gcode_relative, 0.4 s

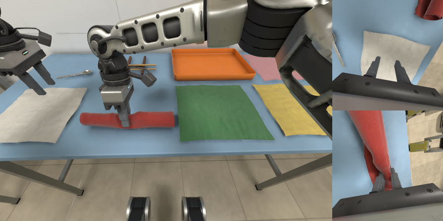R 350 119 36, -26 -1 -97, -97 -2 26, 17. L 447 387 90, 0 0 -100, -100 -2 0, 41. Base. Head 0 49. Camera 118 0 345, 66 0 -75, 0 -100 0

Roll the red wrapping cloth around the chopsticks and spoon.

T1 G91 G1 X-7.0 Y-0.2 Z-5.1 A-0.3 B10.9 C0.0 S14.8
